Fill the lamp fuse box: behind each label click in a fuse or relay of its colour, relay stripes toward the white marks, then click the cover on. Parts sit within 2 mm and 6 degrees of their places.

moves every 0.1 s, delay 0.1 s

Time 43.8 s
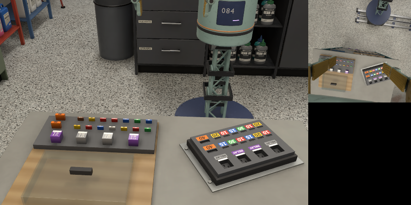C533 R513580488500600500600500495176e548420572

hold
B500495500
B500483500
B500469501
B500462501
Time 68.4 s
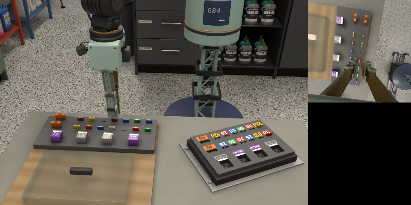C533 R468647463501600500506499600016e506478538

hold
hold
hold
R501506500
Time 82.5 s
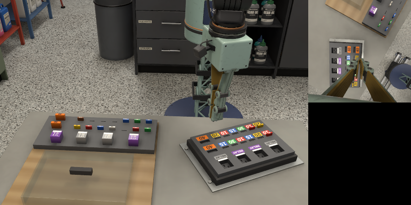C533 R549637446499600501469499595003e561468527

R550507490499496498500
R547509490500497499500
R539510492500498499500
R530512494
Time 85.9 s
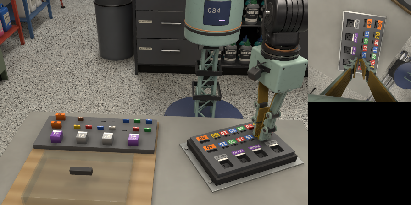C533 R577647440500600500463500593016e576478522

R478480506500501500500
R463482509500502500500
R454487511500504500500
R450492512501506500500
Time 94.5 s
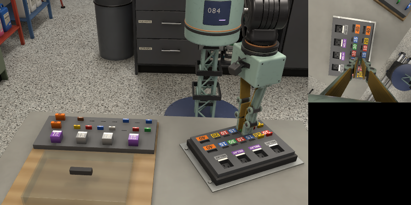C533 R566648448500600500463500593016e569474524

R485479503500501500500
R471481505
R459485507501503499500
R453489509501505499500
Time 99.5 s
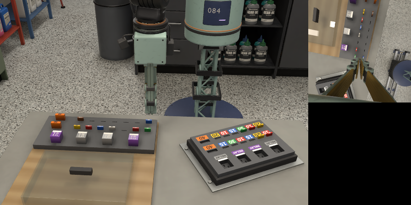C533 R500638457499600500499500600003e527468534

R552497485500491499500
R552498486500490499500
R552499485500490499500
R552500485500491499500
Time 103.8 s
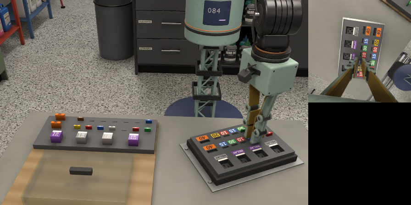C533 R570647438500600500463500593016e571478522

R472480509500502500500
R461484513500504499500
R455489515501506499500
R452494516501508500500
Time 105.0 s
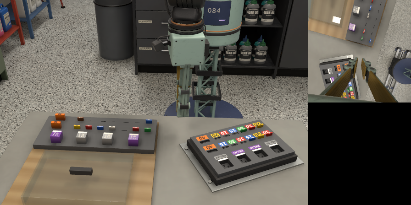C533 R518638455501600499494501600016e537466532

R457511514500507501500
R464514512500505501500
R474516509500503501500
R487515504
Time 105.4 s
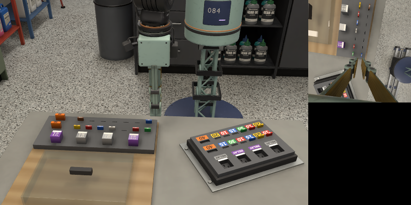C533 R499642461501600500505500600016e525469534

R495510502
hold
R500502500
hold
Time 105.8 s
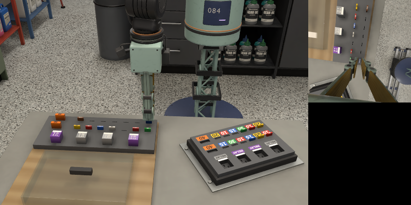C533 R495647462501600500506500600016e522472534

hold
hold
R500506500
R500511500
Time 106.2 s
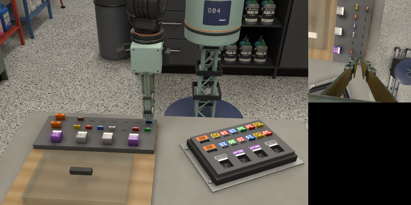C533 R495647462500600500506500600016e522473533

R500511500
R500506500
R500502500
hold
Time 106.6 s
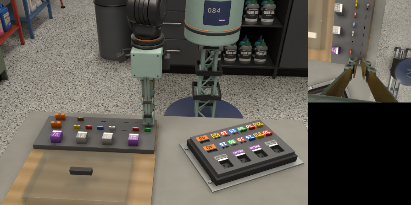C533 R495651462500600500506500600016e522475532

hold
R500500500500500500484
hold
hold
hold
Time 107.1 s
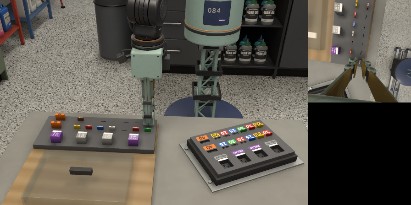C533 R495651462500600500506500600011e522476532

hold
hold
hold
hold
R500490500
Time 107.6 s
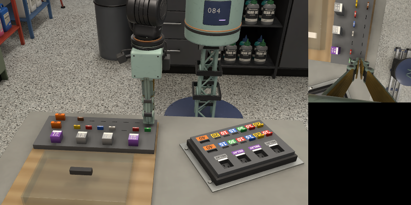C533 R495651462500600500506500600003e522476532

R502480500
R513473497500499500500
R526476493501497500500
R538481489501495500500
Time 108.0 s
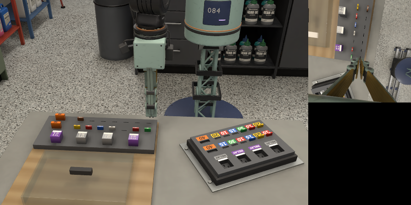C533 R501642460500600499504501600003e526468535

R545486488501492500500
R547491487501490500500
R548493486501489499500
R548496486500489499500
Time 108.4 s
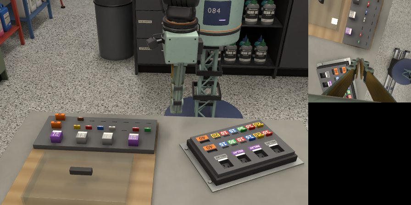C533 R518637456499600500492500600003e537465533

R549499486499488499500
R549501487499488499500
R548502487500489499500
R547506487500490499500
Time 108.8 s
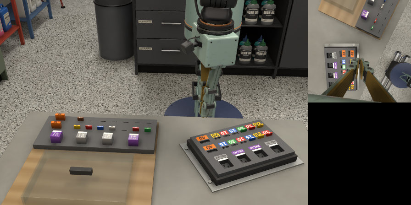C533 R540637450499600500475500597003e551465530

R544510488500492499500
R536514490499494499500
R526516493499496499500
R514514497
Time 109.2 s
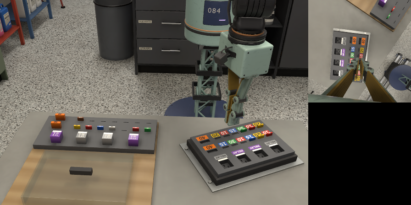C533 R557641446499600501464499593003e563470526

R504510499
R500506500
hold
hold
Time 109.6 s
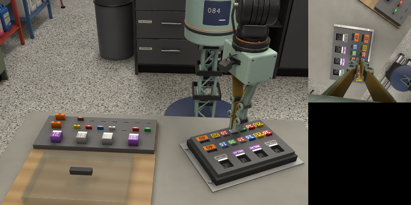C533 R559645445500600500463500593003e565473524

hold
R500503500
R500506500
R500508500
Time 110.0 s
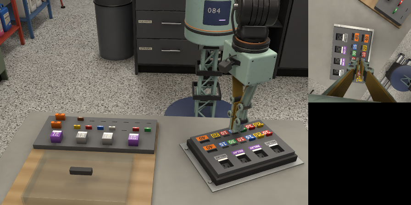C533 R559646445500600500463500593003e564474524

R500507500
R500507500
R500510500
R500513500
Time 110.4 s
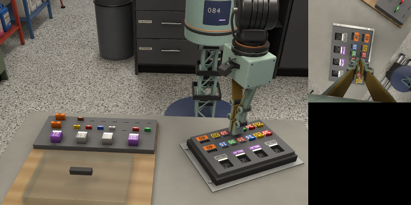C533 R559648445500600500463500593003e564475523

R500514500
R500513500
hold
R500507500
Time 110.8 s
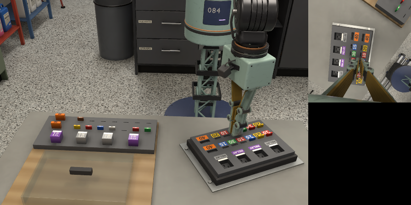C533 R559649445500600500463500593003e564476523

R500501500
R500499500
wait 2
R500499500500500500510
hold
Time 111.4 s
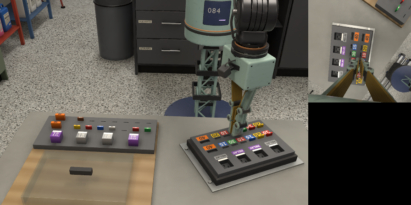C533 R559649445500600500463500593003e564476523

hold
hold
R500496500
R500489500
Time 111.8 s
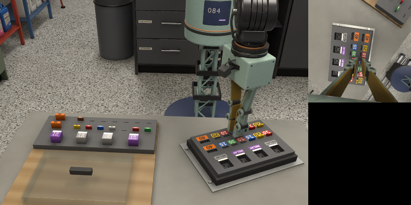C533 R559648445500600500463500593016e564475523

R491482501
R475480502
R460484504501502499500
R451488505501504499500
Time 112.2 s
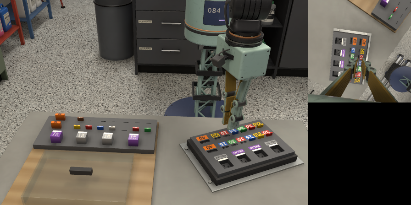C533 R552641446499600500464500593016e562471526

R447492505500505500500
R445494505500506500500
R445496505500507500500
R445498505500507501500
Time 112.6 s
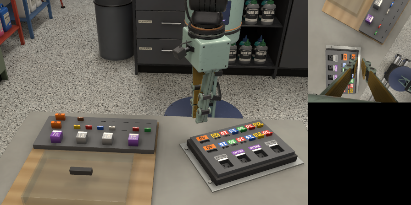C533 R529637448501600500471500596016e547469529

R446499505500508501500
R446499505500508501500
R445500505500508501500
R446500505500509501500
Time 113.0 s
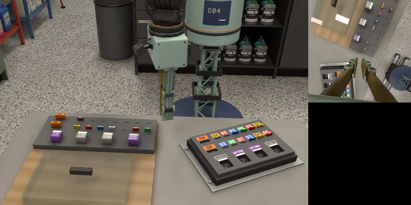C533 R503637450501600500484500599016e528472532

R446502505500509502500
R445504505500508502500
R445504505500507501500
R445505505500507501500
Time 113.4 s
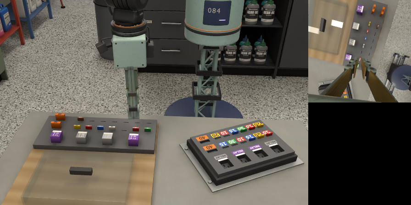C533 R482638451501600500495500600016e518476534

R447507505500506501500
R449509505499505502500
R454512504499504502500
R463514503
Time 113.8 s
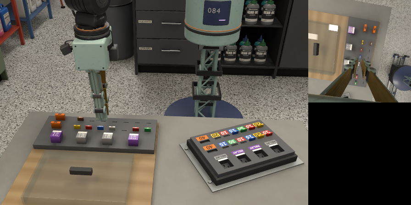C533 R459641453501600501504499600016e504484536

R476514502500501501500
R489513501
R497508500499500502500
hold
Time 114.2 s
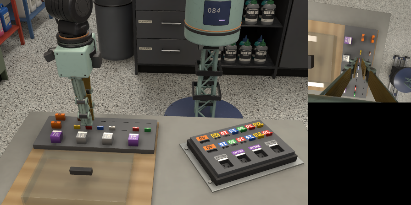C533 R450646454502600501506499600016e496493537

R501500500
hold
hold
R500506500
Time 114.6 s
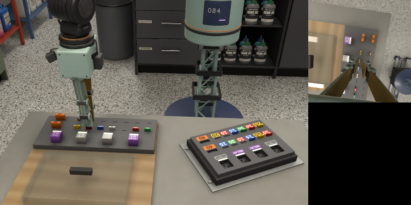C533 R450647454500600500506500600016e497492537

R500511500
R500512499
R500507499
hold
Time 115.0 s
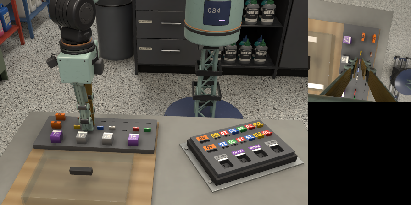C533 R450651454500600500506500600016e497495536

hold
hold
R500500500500501500484
hold
R500500500500500500500
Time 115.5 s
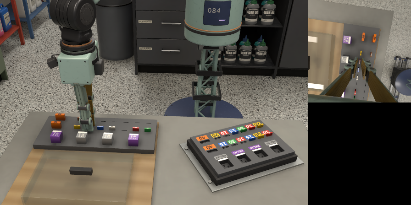C533 R450651454500600500506500600016e497495536

hold
hold
hold
hold
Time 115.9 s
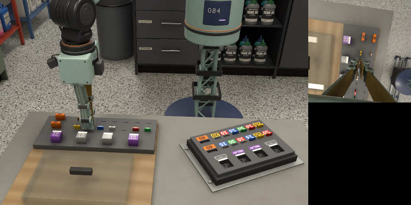C533 R450651454500600500506500600003e497495536

hold
R500490500
R502480500
R515475498500499500500
R530479495
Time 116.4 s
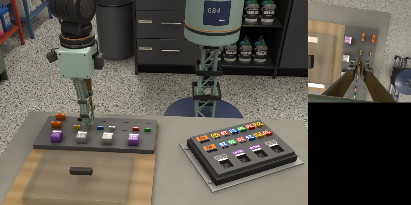C533 R451645454500600499506501600003e497492537

R542484492501498500500
R548487491501496500500
R550492491501495500500
R551494491501495499500
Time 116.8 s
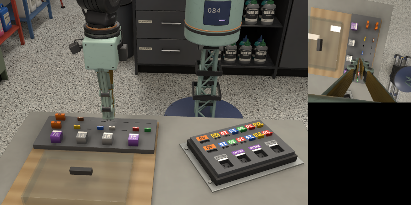C533 R469639451499600499501501600003e508482535

R551494491501494498500
R551495491501493498500
R551497491501493499500
R552498491500493499500
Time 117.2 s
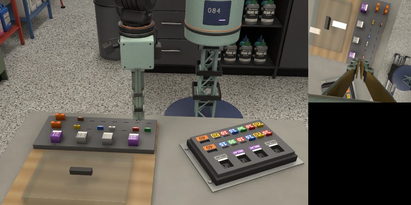C533 R494637447499600500491500600003e525475531

R551498491500492499500
R551498491500492499500
R551500491500492499500
R551501491500493499500
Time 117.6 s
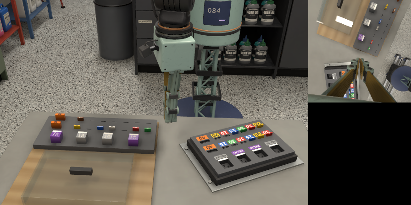C533 R517636443499600500479500598003e539473529

R551501491500493499500
R551502491500493499500
R551503491500494499500
R551505491500494499500
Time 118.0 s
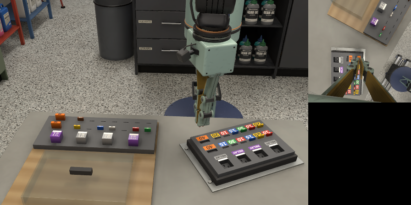C533 R539637439499600500470500595003e553473526

R550508491500495499500
R547509491500496499500
R539511492
R529512495499498498500
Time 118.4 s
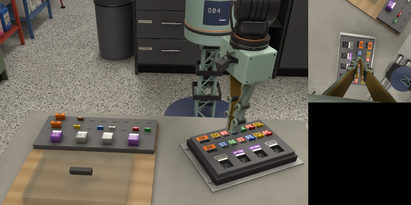C533 R557640436499600501464499593003e563476523

R516513498499499498500
R506511499
hold
R499501500
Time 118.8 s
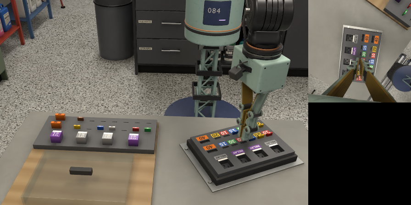C533 R564645435500600500463500593003e567480521

hold
hold
R500503500
R500506500
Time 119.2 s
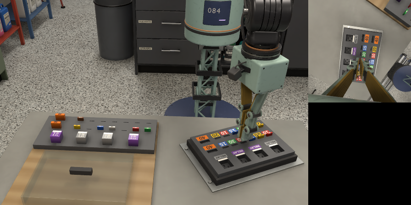C533 R563645435500600500463500593003e567480521

R500508500
R500507500
R500508500
R500511500
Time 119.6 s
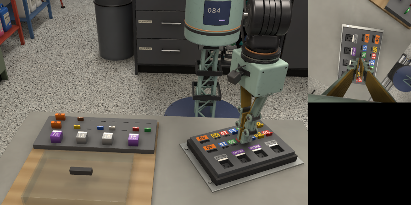C533 R563647435500600500463500593003e567482520

R500514500
R500516500
R500515500
R501513500
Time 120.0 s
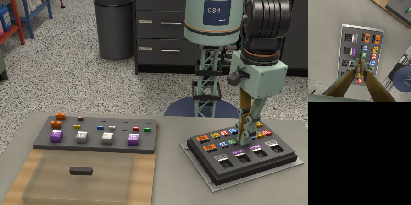C533 R563649435500600500463500593003e567483520

R501507500
R500500500
R500499500
hold
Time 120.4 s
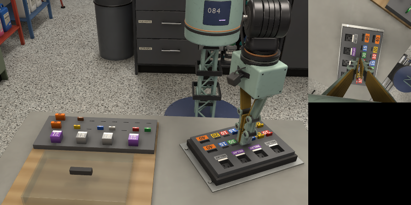C533 R563649435500600500463500593003e567482520

hold
R501499500500500500510
hold
hold
hold
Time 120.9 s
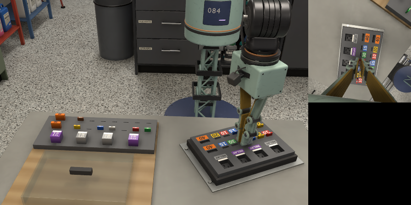C533 R564648435500600500463500593016e567482520

R499496500
R499488500
R492482502
R479479505500501500500
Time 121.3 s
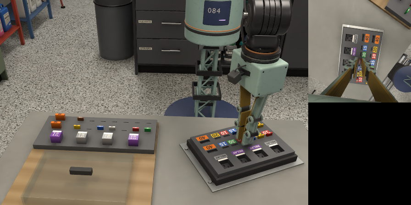C533 R563645435500600500463500593016e566479522

R465481508501503500500
R456486510501505500500
R451492511501507500500
R450495512500509500500
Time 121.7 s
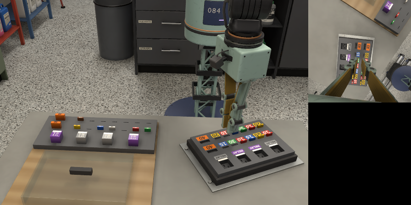C533 R547638438500600500468500595016e555473525

R450497511500510500500
R450499511501510500500
R449500511501510501500
R450501512500510501500
